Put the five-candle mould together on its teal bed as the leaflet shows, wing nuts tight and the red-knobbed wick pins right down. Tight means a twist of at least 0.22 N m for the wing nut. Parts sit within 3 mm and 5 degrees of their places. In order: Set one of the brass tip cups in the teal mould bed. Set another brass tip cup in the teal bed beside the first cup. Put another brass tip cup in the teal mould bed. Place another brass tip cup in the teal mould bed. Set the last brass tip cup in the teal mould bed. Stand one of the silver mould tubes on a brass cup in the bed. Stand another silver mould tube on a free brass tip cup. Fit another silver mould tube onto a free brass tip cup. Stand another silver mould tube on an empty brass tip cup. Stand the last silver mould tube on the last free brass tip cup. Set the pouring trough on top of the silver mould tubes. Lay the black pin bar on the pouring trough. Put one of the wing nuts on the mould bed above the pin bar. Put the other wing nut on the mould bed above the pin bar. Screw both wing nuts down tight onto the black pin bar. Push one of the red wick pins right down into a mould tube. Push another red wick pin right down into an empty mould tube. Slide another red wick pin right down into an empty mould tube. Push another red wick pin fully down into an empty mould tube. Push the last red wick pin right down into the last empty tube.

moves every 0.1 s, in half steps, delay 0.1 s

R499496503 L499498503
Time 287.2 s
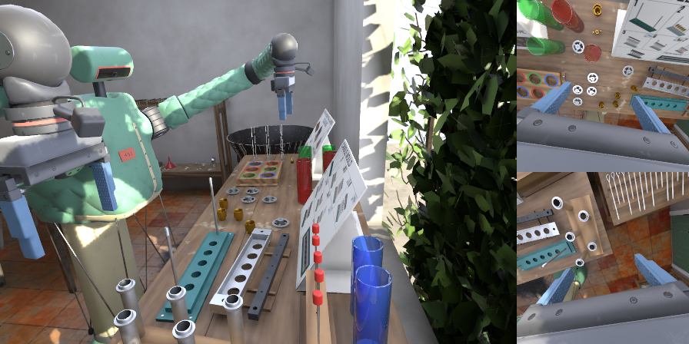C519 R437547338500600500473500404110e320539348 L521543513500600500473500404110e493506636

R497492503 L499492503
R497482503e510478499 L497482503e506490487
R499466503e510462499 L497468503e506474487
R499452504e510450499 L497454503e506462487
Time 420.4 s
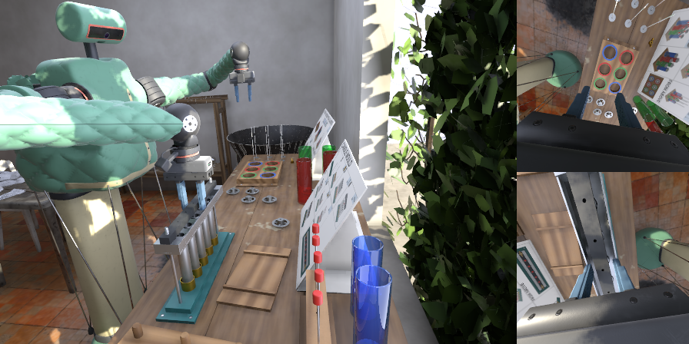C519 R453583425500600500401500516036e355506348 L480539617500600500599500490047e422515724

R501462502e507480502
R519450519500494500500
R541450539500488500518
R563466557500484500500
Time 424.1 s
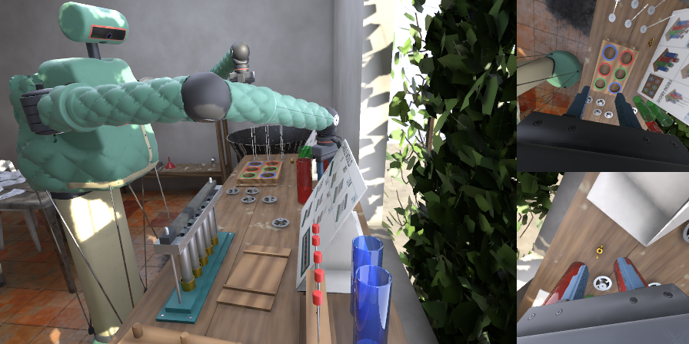C519 R555604517500600500424500435054e465515432 L480539617500600500599500490047e422515724

hold
R497496497
hold
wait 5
R497512499
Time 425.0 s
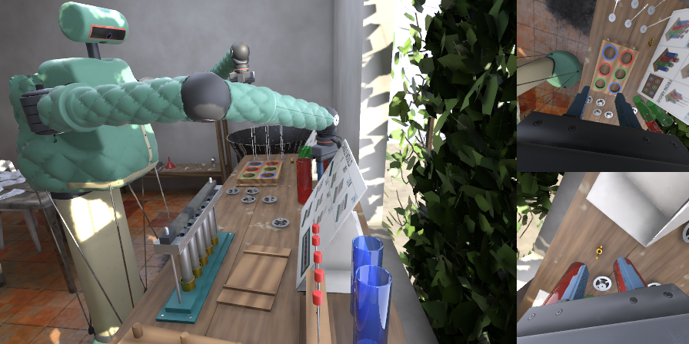C519 R555604516500600500424500435054e465515432 L480539617500600500599500490047e422515724

R497530499
R496548499
R497558499
R495562497
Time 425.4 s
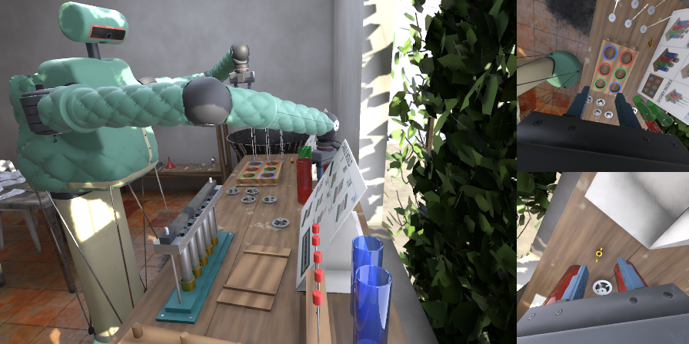C519 R555610516500600500424500436054e465519433 L480539617500600500599500490047e422515724

R495560497
R497550499
R497544499
R497524499
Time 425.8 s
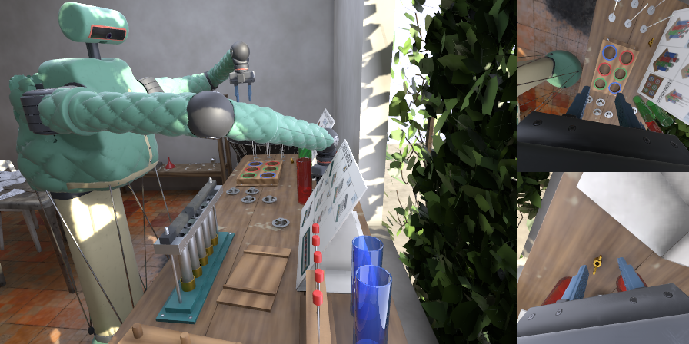C519 R555622516500600500424500435054e466527435 L480539617500600500599500490047e422515724

R497514497
R497504499
hold
R497496499500500500460
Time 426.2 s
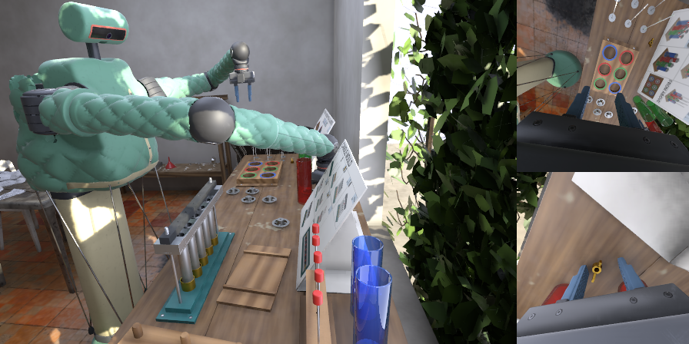C519 R555628516500600500424500435054e466529435 L480539617500600500599500490047e422515724

R497496497500500500460
R497496499500500500460
R497496499500500500473
hold
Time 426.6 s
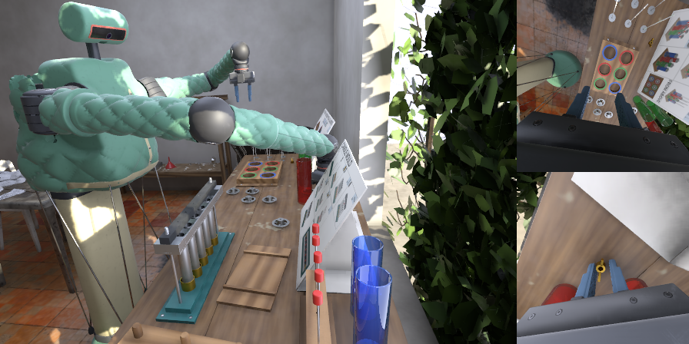C519 R555628516500600500424500435016e466529435 L480539617500600500599500490047e422515724

hold
hold
hold
R497478499
R497456499e503482509
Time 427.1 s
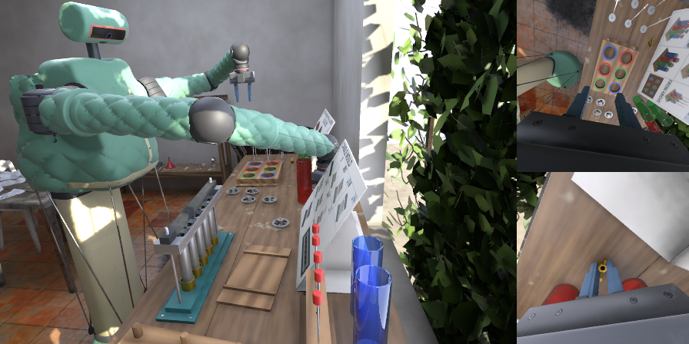C519 R555628516500600500424500435015e466529435 L480539617500600500599500490047e422515724

R497424499
R497398499
R497382499
R496382499
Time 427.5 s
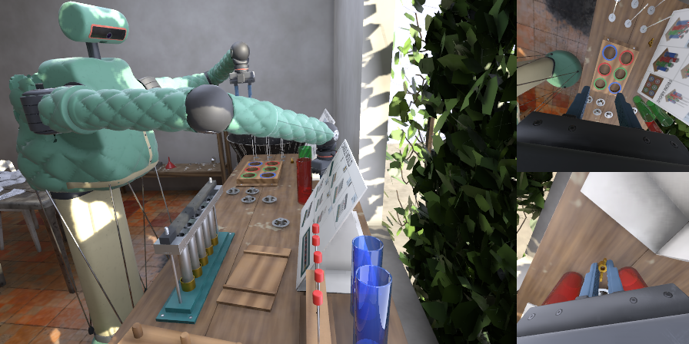C519 R555614516500600500424500435015e465520433 L480539617500600500599500490047e422515724

R495384497
R493386492e496448501
R480394477e489448487
R466402461e478450467
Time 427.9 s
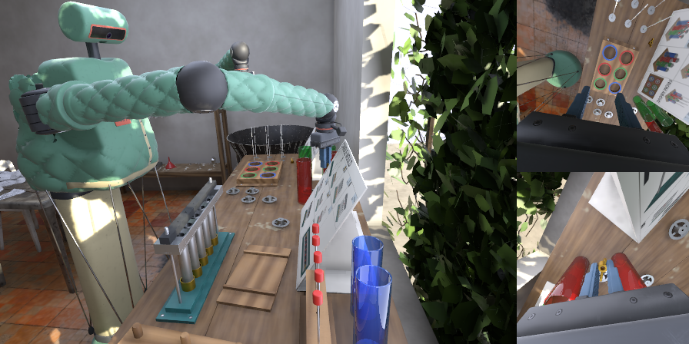C519 R554590516500600500424500435015e463507430 L480539617500600500599500490047e422514724

R449424441
R434444423
R427468415
R426480411
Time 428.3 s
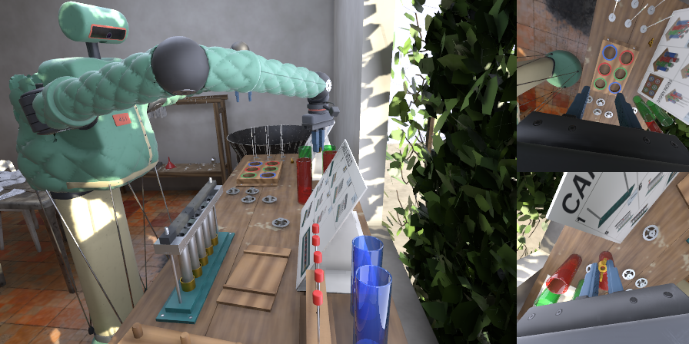C519 R547574507500600500424500435015e455496416 L480539617500600500599500489047e422514724

R426488413
R425490414e441496425
R424490412e437496426
R424490412e433498427
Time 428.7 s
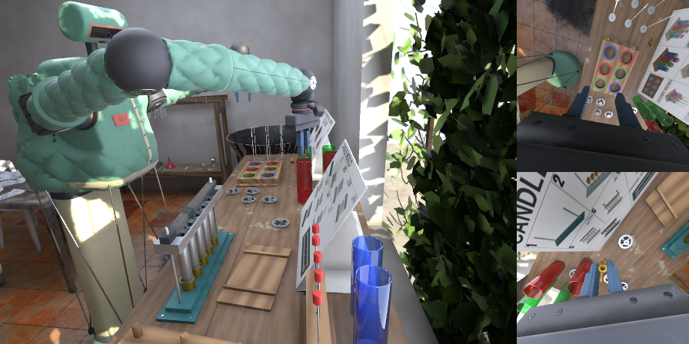C519 R529570486500600500424500435015e441494397 L480539617500600500599500490047e422515724

R424490412e430502429
R424492412e426504432
R423490410e423506435
R426490411e423508439
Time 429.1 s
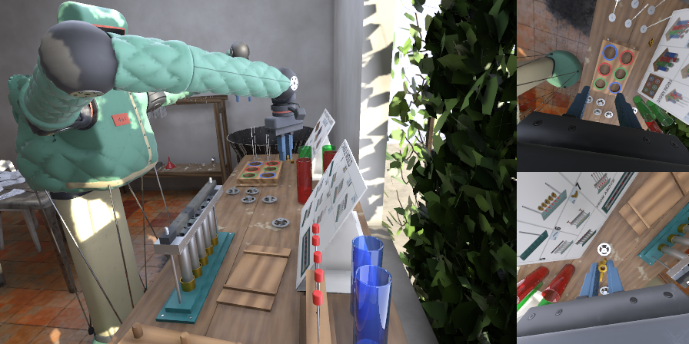C519 R514568467500600500424500435015e423493380 L480539617500600500599500490047e422515724

R426490411e416510439
R425490414e413512443
R425490414e413512449
R424490412e408514451
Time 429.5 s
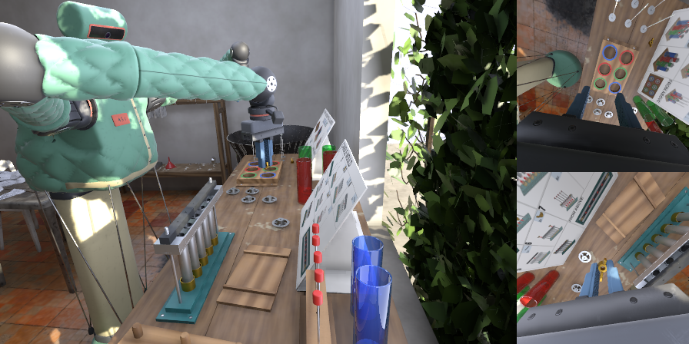C519 R498566449500600500424500435015e403494366 L480539617500600500599500490047e421515724

R426490413e407516455
R427490415e406518460
R426488413e404518465
R424490412e398522467
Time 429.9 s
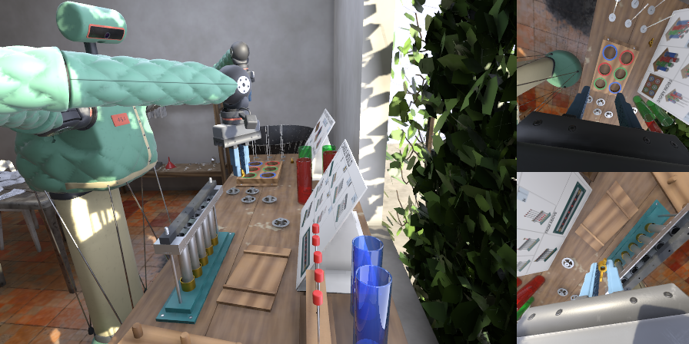C519 R483565430500600500424500435015e381497355 L480539617500600500599500490047e421515724

R424490412e397526471
R424488412e399530477
R425490414e401530483
R427490415e401530487
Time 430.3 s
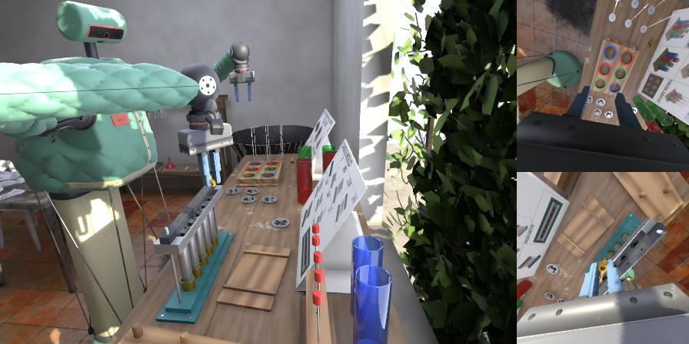C519 R467563411500600500424500435015e357503349 L480539617500600500599500490047e421515724

R430492416e409532493
R434496423e417532496
R449504441e436524498
R463512460e458518499
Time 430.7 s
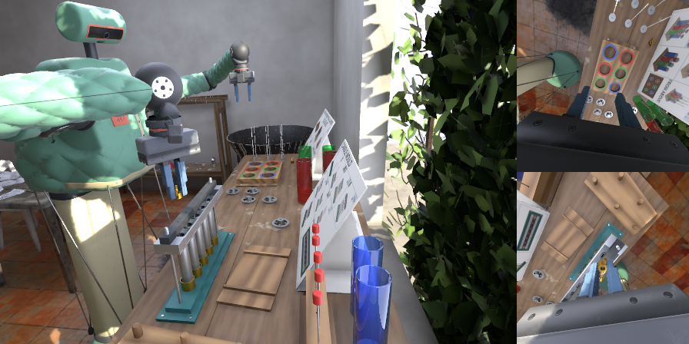C519 R452562394500600500424500435015e334510347 L480538617500600500599500490047e422515724

R481514481
R494512496500500500500
R498506501
hold
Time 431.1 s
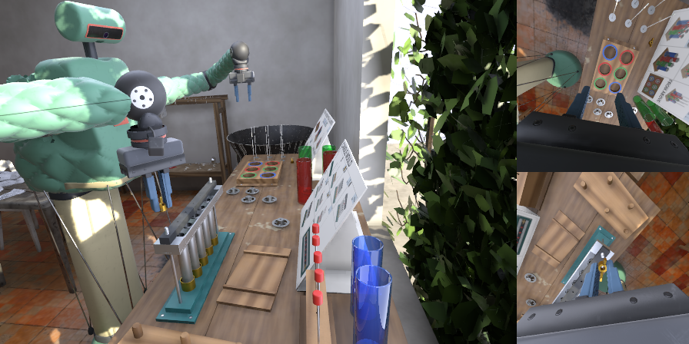C519 R447565388500600500424500435015e328513347 L480538617500600500599500490047e422515724

hold
hold
hold
hold
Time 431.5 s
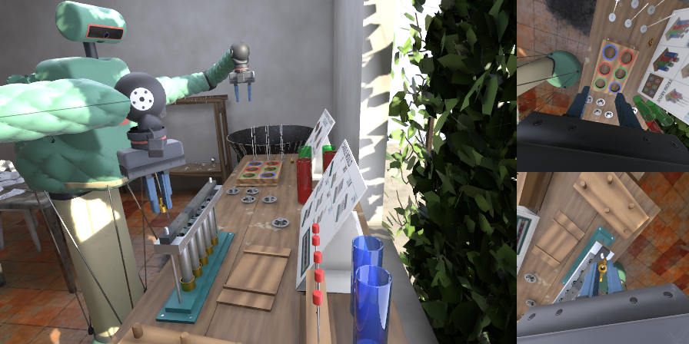C519 R447565388500600500424500435015e327513347 L480538617500600500599500489047e422515724

R501498504
hold
hold
hold
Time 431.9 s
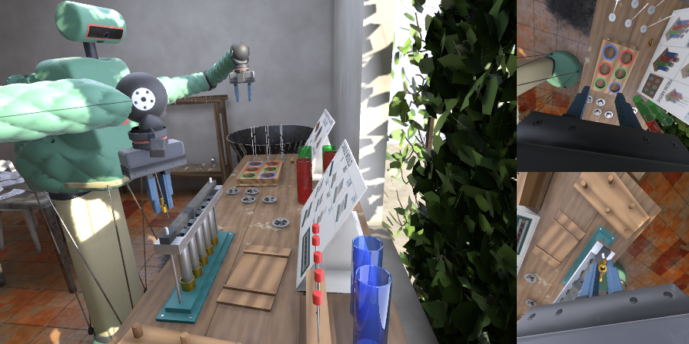C519 R447565389500600500424500435015e328513347 L480538617500600500599500490047e422515724

hold
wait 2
R497510503
R497524503
R496530501
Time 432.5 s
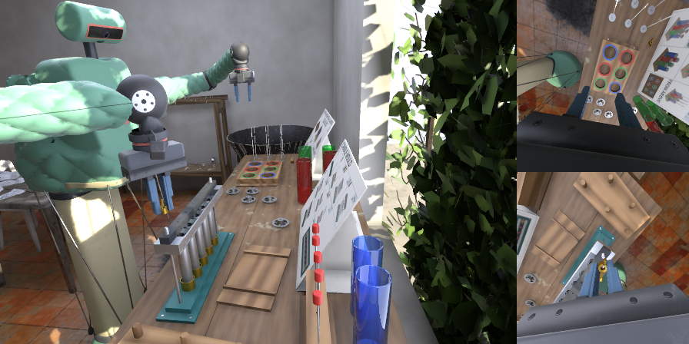C519 R447567389500600500424500435015e328513347 L480538617500600500599500490047e422515724

R494528502
R494524502
R498520501
R498516501
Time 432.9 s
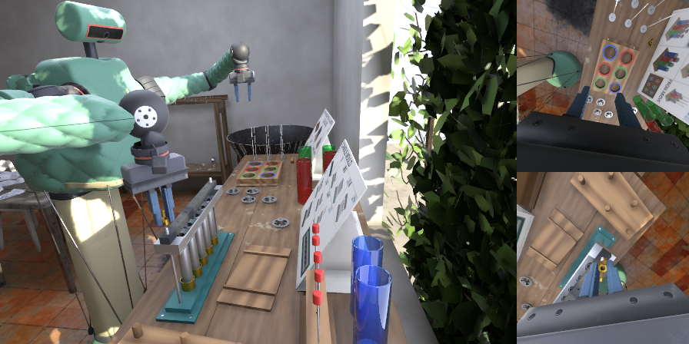C519 R447573389500600500424500435015e327514347 L480538617500600500599500490047e422515724

R498512501
hold
hold
hold
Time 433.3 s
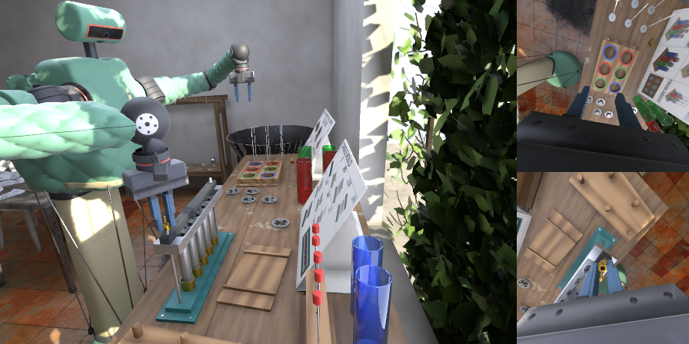C519 R447576389500600500424500435015e327515347 L480538617500600500599500490047e422515724

R499504503
R497510503
hold
R497500503
hold
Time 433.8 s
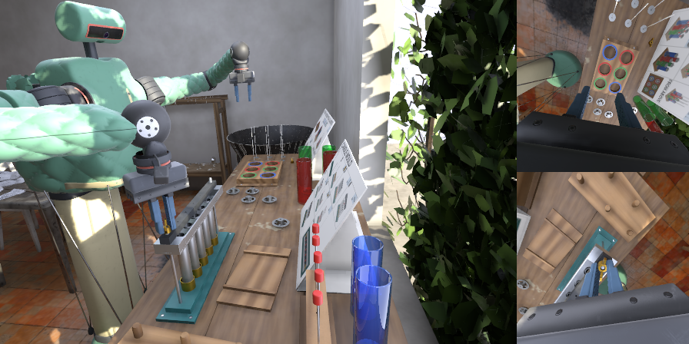C519 R447577388500600500424500436015e328515347 L480538617500600500599500490047e422515724

hold
L509510508500498500491
L525524517500496500500
L546544529500492500500
L559560537499490498500
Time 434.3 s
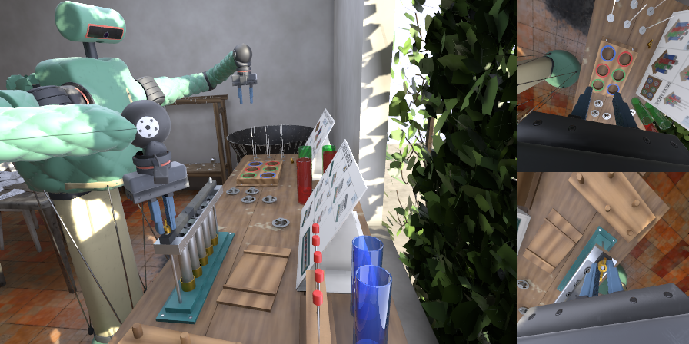C519 R447577388500600500424500436015e328515347 L484542619500600500600500492038e421515725

L569570542499488498500
L570572544500488500500
L572572543500486500500
L571572542501486497500
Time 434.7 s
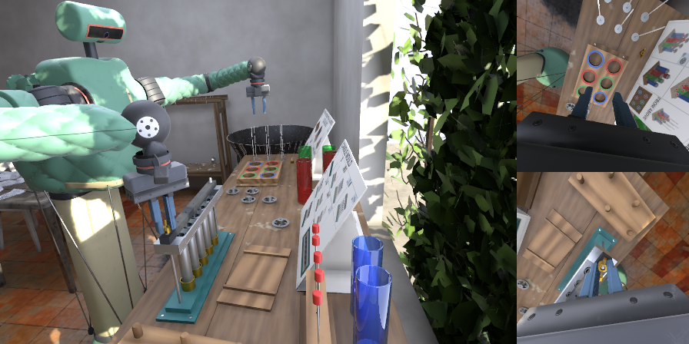C519 R447577388500600500424500436015e327515347 L499558627499600500600501500038e420518725

L571570542501488497500
L572572543499488498500
L572570543499488498500
L572572543501488497500
